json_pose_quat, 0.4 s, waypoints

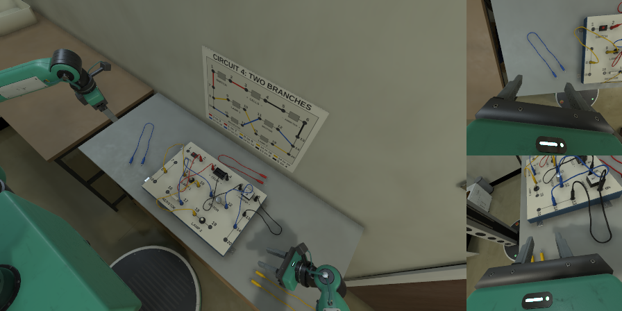R 444 -337 97, -12 77 -62, 98 1 -19, 45. L 466 423 256, 17 -5 -98, -25 -97 0, 90. Base. Camera 262 -276 898, 45 28 -84, 61 -79 6
{"right": {"position": [0.444, -0.337, 0.097], "rotation": [0.362, -0.663, -0.609, -0.241], "gripper": 0.045}, "left": {"position": [0.466, 0.423, 0.256], "rotation": [0.012, 0.988, -0.127, 0.088], "gripper": 0.090}, "base": [0.000, 0.000, 0.000]}

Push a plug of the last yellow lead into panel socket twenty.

{"right": {"position": [0.407, -0.358, 0.065], "rotation": [0.340, -0.596, -0.664, -0.299]}}
